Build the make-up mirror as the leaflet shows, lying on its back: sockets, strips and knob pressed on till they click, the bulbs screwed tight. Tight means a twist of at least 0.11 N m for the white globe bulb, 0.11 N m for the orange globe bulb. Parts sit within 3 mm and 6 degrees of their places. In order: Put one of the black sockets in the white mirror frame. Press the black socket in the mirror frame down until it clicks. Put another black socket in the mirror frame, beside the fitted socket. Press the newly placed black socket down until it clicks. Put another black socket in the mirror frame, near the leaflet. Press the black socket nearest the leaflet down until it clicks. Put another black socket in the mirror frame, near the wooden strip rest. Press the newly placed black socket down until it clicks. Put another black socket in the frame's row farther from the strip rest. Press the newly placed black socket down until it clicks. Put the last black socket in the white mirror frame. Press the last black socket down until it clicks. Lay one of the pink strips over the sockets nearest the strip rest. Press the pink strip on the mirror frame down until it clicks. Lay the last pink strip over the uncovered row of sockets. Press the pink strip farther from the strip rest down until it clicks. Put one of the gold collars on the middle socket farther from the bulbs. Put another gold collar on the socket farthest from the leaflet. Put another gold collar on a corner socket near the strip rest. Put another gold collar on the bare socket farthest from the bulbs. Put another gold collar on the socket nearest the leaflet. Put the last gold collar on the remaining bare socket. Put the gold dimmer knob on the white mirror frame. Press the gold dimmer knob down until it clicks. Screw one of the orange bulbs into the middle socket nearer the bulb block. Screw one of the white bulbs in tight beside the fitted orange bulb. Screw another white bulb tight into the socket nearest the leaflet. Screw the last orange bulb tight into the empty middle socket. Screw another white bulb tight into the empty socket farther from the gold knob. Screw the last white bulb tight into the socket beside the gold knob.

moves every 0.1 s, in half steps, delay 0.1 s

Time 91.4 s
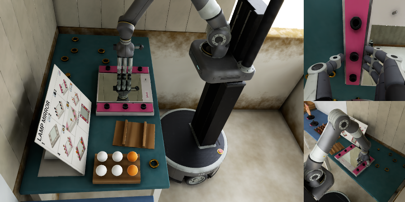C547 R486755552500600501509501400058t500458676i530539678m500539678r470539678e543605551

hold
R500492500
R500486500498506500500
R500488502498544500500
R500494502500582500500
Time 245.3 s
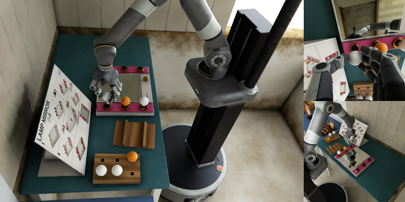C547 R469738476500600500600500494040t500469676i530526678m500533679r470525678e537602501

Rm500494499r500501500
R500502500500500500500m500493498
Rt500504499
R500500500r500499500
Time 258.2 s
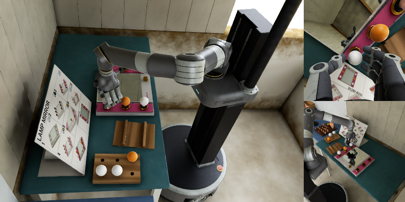C547 R469746476500600500568500426050t500464676i530533678m500536679r470533678e547645425

R500498498500398500500
R500498498500390500500
R500500498500390500500
R500500498500388500500
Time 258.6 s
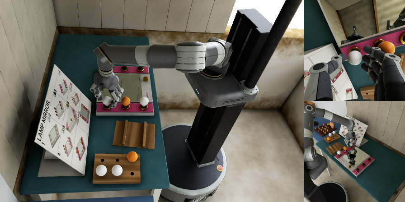C547 R469746476500600500599500484048t500463676i530534678m500535679r470534678e546634431

R500498498500388500500
R502498496500388500500
R502500498500388500500
R502500500500388500500
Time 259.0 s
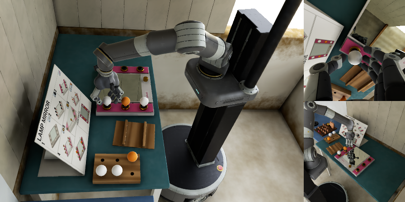C547 R469746475500600500575500566048t500463676i530534678m500535679r470534678e545622442

R502498500500388500500
R502498500500390500500
R502500500500388500500
R502500500500388500500
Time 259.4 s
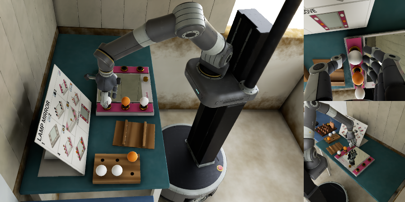C547 R470746475500600500498500600048t500463676i530534678m500535679r470534678e543614454

R504500502500388500500
R504500502500390500500
R502500502500390498500
R500500502500388498500m500500499e492488542
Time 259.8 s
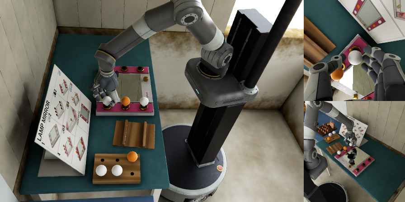C547 R470746475499600500422499563049t500463676i530534678m500535679r470534678e541608465

R500500502500388500500m500499499
R502498502498390500500
R500498502500388498500
R498500504500388500500
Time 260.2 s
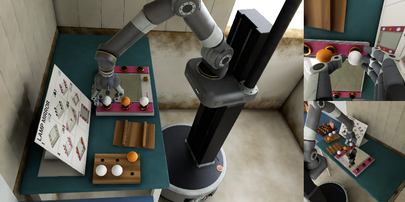C547 R470746476500600500402500481048t500463676i530534678m500535678r470534678e539605475

R498500502500390500500
R500500502500390500500
R498500502500388498500
R498500502500388498500e491500532
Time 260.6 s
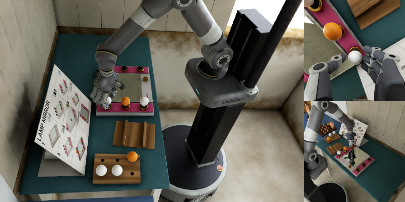C547 R470746476500600500452500413048t500463676i530534678m500535678r470534678e537604485

R498500500500390500500
R498500500500388500500
R498500500500388500500
R498502500500388500500
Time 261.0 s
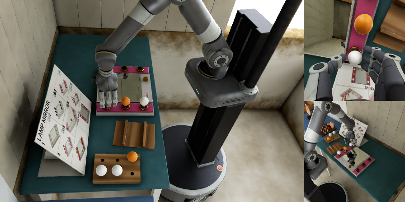C547 R470746476500600500536500407048t500463676i530534678m500535678r470534678e535605492

R498500498500388500500t500505500i500495500m500496501r500494500
R498500498498390500500
R498500498498410500500t500505500i500495500m500495500
R500500500500452500500t500502499i500499499m500499499r500499499
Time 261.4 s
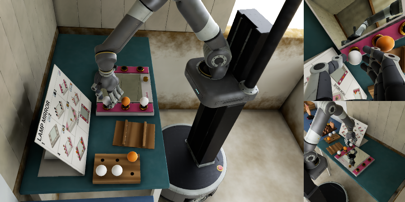C547 R469746476500600500595500467044t500466676i530531678m500533679r470530679e533606501

R500500500500504500500t500507498i500497499m500495498r500497499
R500500502500562500500t500513496i500494498m500492498r500494498
R500500502500600500500t500517495i500492498m500489498r500492498e509494462
R502500502500612500500m500489497
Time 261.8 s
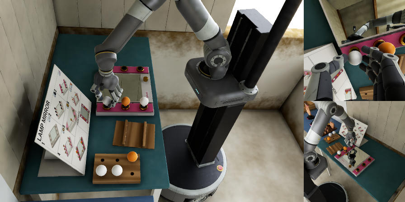C547 R469746476500600500594500467040t500470675i530527677m500533678r470527677e533606501

R504500500500616500500i500495499m500486497r500494499
R504500500500616500500t500510497i500498500m500488498r500498500
R504500498500614500500t500506499i500501501m500490498r500501501
R504500498500614500500t500503500i500503502m500491499r500504502
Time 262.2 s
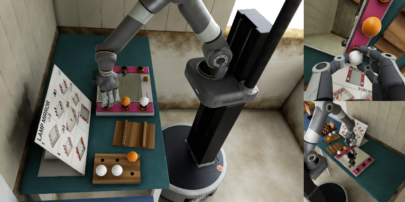C547 R469746477500600500534500406039t500472675i530520676m500534679r470519676e535605493

R504500498500614498500t500501500i500504501m500492499r500504501
R502502498500614498500t500501500i500504501m500493499r500504501
R502502498500614500500t500501500e508504452
R502502500500614500500t500501500m500494499
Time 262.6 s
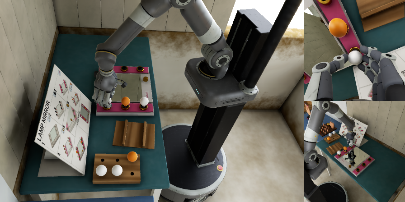C547 R470746476500600500449500414040t500470676i530524677m500533679r470523677e536605485

R502502500502614500500t500501500i500502500m500495499r500502500
R502502500502616500500
R502502500500616500500t500501500
R502502500500614500500
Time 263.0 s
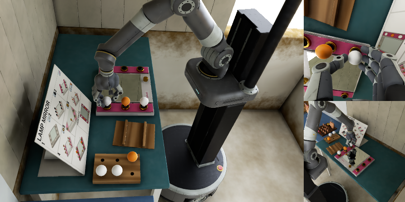C547 R470746476500600500401500487040t500470676i530526677m500533679r470526678e539606474

R500502500500614500500t500500499
R500502498500614500500
R500502498500614500500
R500502498500614500500t500503500i500499500m500494499r500499500e510526442
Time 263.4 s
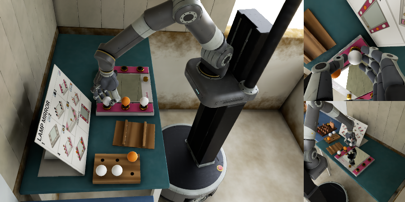C547 R470746475500600500427500569041t500469676i530527677m500533679r470526678e540609464

R498502500500614500500t500506499i500498500m500493499r500498500
R498500498502614500500t500510498i500496499m500491498r500496499
R498500500502614500500t500509498
R498502500500614500500t500506499i500499500m500492498r500499500
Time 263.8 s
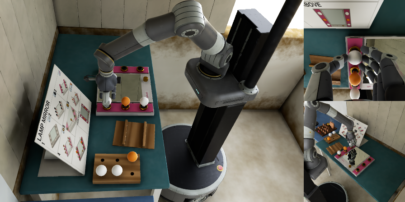C547 R470746475500600500508500600040t500470676i530525677m500533679r470524677e543615452

R498504502500614500500t500503499m500494498r500501500
R498504504500616500500t500501500i500502501m500494499
R496504506500614500500t500504499i500500501m500492498
R496506506502610500500t500510497i500497499m500490498r500497499
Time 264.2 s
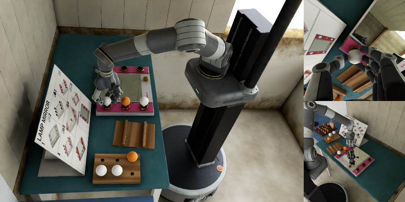C547 R469746475500600500582500557039t500470676i530524677m500532678r470524677e545624440

R496508504502604500500t500517494i500493498m500487497r500493498
R496508504500600500500t500522492i500491497m500483496r500491498
R498510506500592498500r500493498
R500510504500580498500i500495499m500478495r500495499
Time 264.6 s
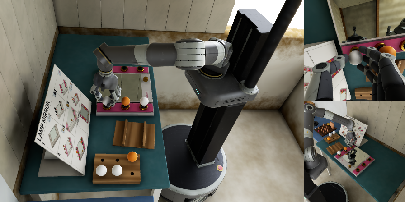C547 R468747476499600500598501478037t500474674i530519676m500534679r470518676e546635431

R504508502500566500500t500517494i500497499m500474493r500496499
R504508502500554500500t500515495m500474493r500497499
R506508504500540498500t500514496m500476494r500499500
R506508504500520498500t500513497i500502501m500477494r500501501
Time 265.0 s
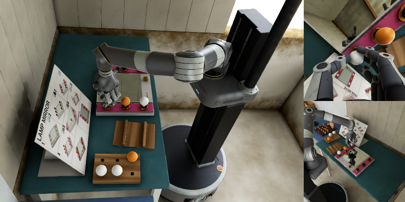C547 R468747477499600501574501433037t500476673i530514674m500536679r470513674e546644426

Rt500512497
Rt500511497i500503501m500481495r500502500
Rt500509498r500502500
R504508500t500506499m500489498r500501501
R504506500t500501500i500499500m500498500r500499500
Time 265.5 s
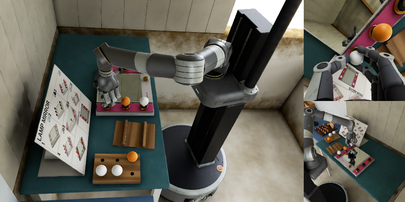C547 R468747477499600501568501427038t500475674i530516675m500536680r470515675e547645425

R506506498t500499500i500500499m500501500r500500501
R508504496t500498500i500502500m500502500r500502500
R506498498t500499501i500506503m500495498r500505502
R506486500t500505500i500504503m500492498r500502502
R504468500498490498500t500511497i500499501m500490497r500499500
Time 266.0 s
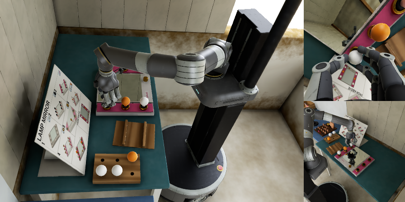C547 R469746476499600501568501426042t500471675i530518675m500537679r470517676e548644425

R504448500498470498500t500512496i500496499r500496499
R506444500500448498500t500510497i500495499m500495499r500495499
R506464498500426500500t500506499i500498500m500497500r500500499
R506486498500410500500t500493504i500506502m500495502r500507502
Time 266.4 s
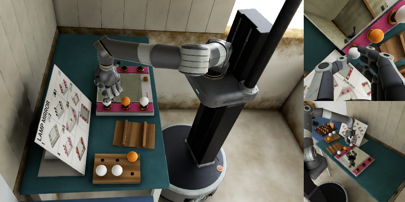C547 R470736476500600500582500443022t500482672i530517676m500527677r470515676e550635429

R506496500502406500500t500492504r500508502
R508498498500408500500m500497501
R508498496500406500500
R508498498500406500500
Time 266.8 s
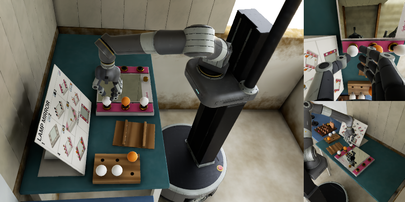C547 R471734475500600500599500511023t500477676i530522678m500523678r470521678e552622437

R508498498500408500500t500499500
R508498496500408500500
R508498496500406500500
R508500496500406500500
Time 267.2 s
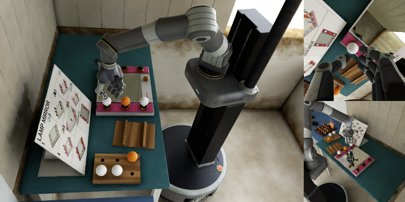C547 R473734475500600500567500574024t500476676i530522678m500523678r470522678e552612447

R508500496500408500500
R508498498500408500500
R506498498500406500500
R506498498500406500500
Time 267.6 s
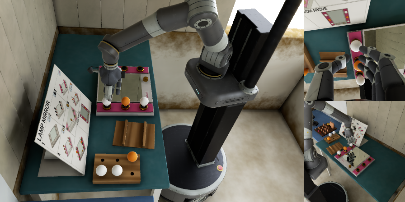C547 R475734474500600500500500600024t500475676i530522678m500523678r470522678e552605457

R508498498500408500500
R508498496500408500500
R508500496500406500500
R508500498500406500500e499490528
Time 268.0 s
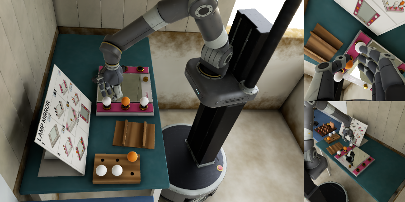C547 R476734473500600500434500575024t500475676i530522678m500523678r470522678e552600466

R508498498500406500500
R508498496500406498500
R506498498500408500500
R506500498500408500500
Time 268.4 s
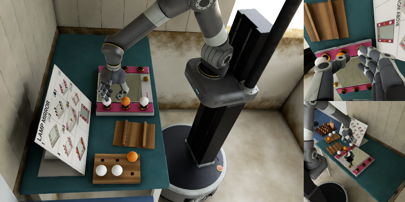C547 R478733472500600500401500511024t500475676i530522678m500523678r470522678e551598473

R508500498500406500500
R508502498500406500500
R508504498500406500500
R508504496500406500500
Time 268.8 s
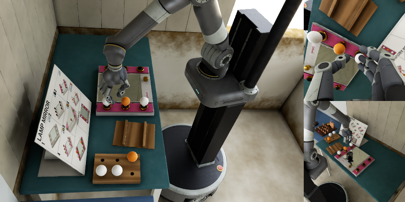C547 R480734472500600500419500442024t500475676i530522678m500523678r470522678e551596480

R508504496500408498500
R506512498500410498500
R506530498500414500500
R506548498500432500500
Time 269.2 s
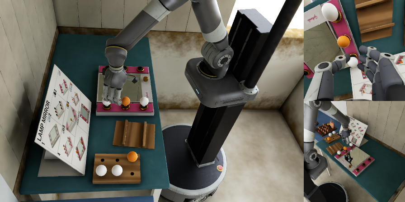C547 R481735471500600500477500403024t500475676i530522678m500523678r470522678e549596485

R504564498500464500500
R502568500e459530483
R500552500
R500530500
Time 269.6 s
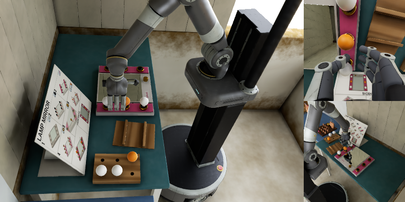C547 R482748470501600500510500400024t500475676i530522678m500523678r470522678e541601484

R500512502
hold
R500500500
hold
hold
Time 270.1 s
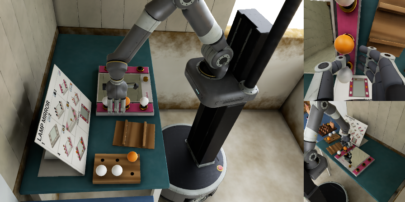C547 R482753470500600500509500400024t500475676i530522678m500523678r470522678e538603483

R500510500
R500518500
R500520500498500500500
R500516502496500500500
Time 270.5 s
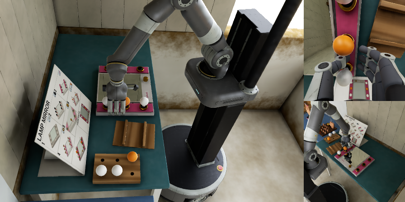C547 R482755470500600500509500400024t500475676i530522678m500523678r470522678e537604483

R500516504494500500500
R500520504492500500500
R500528502492500498500
R500532498t500496502
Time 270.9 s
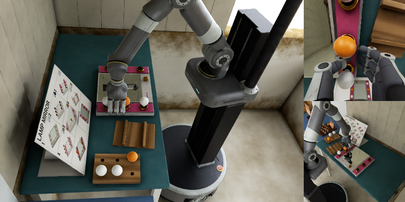C547 R482756472500600497509497400021t500479674i530522678m500523678r470522678e535605486

R502532494t500494504
Rt500492505
R502530494494498498500t500491505
Rt500490506
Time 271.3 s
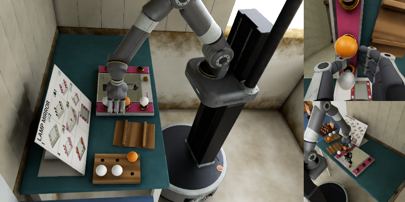C547 R482757472500600497509497400020t500480673i530522678m500523678r470522678e535606486

hold
R502526494t500483507i500505500m500505500r500506500
R502504494t500473506i500513500m500512500r500513500
R502476496t500470505
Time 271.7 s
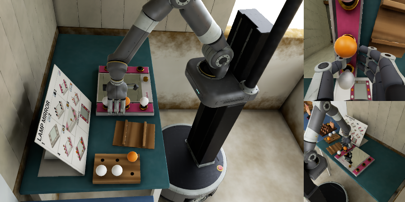C547 R482756471500600496509496400024t500478674i530525678m500525678r470525678e535605486

R500444504t500471503
R502422500t500494499
R511434470498498500500t500507498
R522458435502496500500t500511498
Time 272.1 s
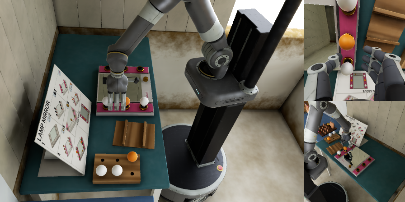C547 R482743470500600494509494401059t500452678i530535678m500534678r470535678e542600490

R527478415502494500500t500509498
R531490407502492500500
R533496407502492500500
R533496407502494500500
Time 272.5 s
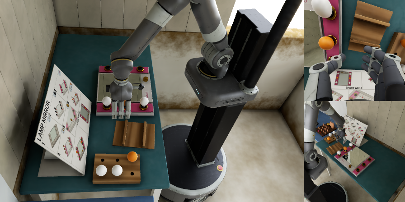C547 R489739452500600496514496401049t500462676i530535678m500535678r470535678e549597483

R533496407502494500500e516506453
R533496405502494500500e514508451
R533496405502492500500
R533496407502492500500
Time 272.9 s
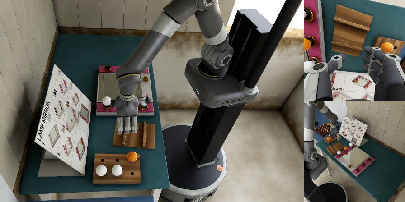C547 R496738430500600498519498402049t500463676i530535678m500535678r470535678e552598473

R533496407502494500500
R531498409502494502500
R529504415500494502500
R525510429500494500500
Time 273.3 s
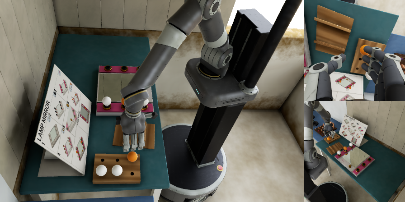C547 R503737410500600500524500403049t500463676i530535678m500535678r470535678e554601463

R514518457
R505524486
R500516500
hold
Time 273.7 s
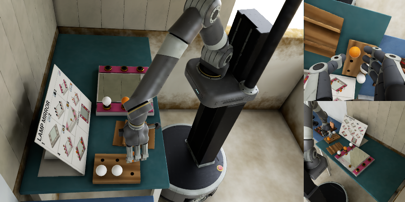C547 R506741402500600500526500403049t500463676i530535678m500535678r470535678e553605457

hold
hold
hold
R500510500
R500522500
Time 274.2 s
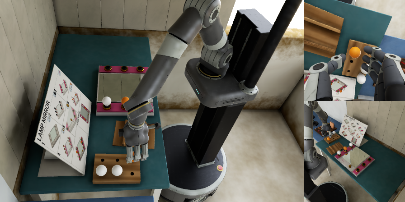C547 R506742402500600500526500403049t500463676i530535678m500535678r470535678e553605457

R498536500
R498544500i500499500m500499500
R500538500t500504499i500498499m500497499r500498499
R500524500t500504500i500496500m500496500r500497500
